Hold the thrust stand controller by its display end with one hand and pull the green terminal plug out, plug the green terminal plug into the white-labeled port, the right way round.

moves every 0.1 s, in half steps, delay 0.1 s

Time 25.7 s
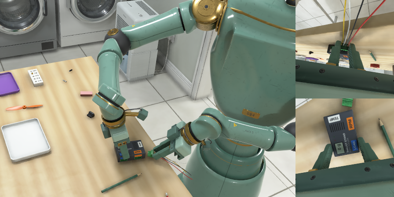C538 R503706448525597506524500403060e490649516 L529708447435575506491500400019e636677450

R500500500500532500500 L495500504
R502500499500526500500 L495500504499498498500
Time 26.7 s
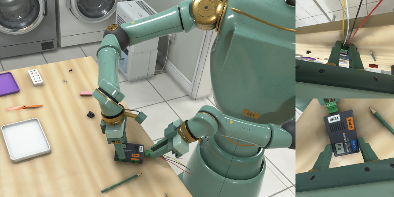C538 R503706448526597498495500400060e489647520 L527708448434575503495501400019e635677451

L492498500
L490500501
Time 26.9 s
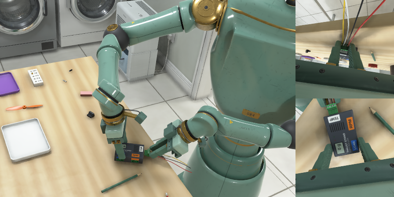C538 R503706448526597499495500400060e489647520 L526708448434575503497501400019e634676452

L488502501
L486504502
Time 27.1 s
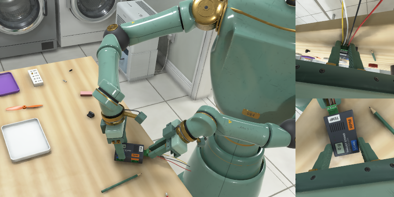C538 R503706448525597499495500400060e489647520 L525708448434575503496501400019e633676452

L484506500
hold
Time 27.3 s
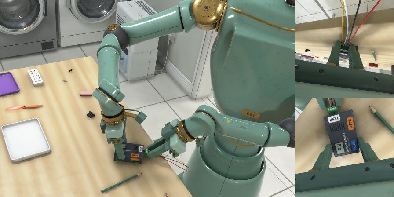C538 R502706448525597498495500400060e489647520 L524708448433575503496501400019e633675452

R506502500501500496500
R508502500
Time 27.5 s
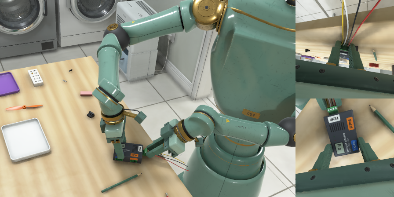C538 R502706448524597498495500400060e489647521 L524708448434575503496501400019e632675452

hold
L492508500
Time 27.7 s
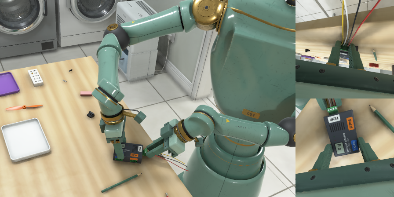C538 R502706448524597498495500400060e489647521 L524708448433575503496501400019e632675452

L492510502500496500500
L493512504500492500500
hold
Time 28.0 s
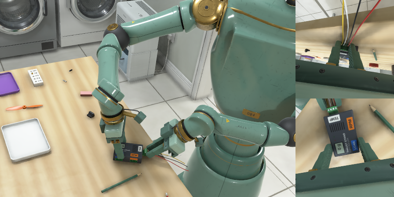C538 R502706448524597498495500400060e489647521 L524708448433574502497500400019e632675453

hold
hold
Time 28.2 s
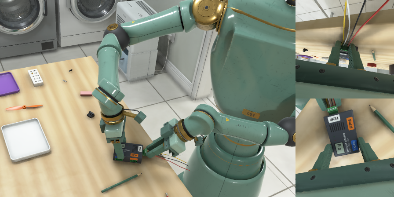C538 R502706448524597498495499400060e489647521 L524708448433574500500500400019e632676453

hold
L498504501
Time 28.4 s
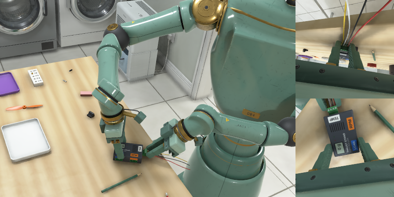C538 R502706448524597498495500400060e489647521 L524709448433574500500500400019e632676453

L504502499
hold
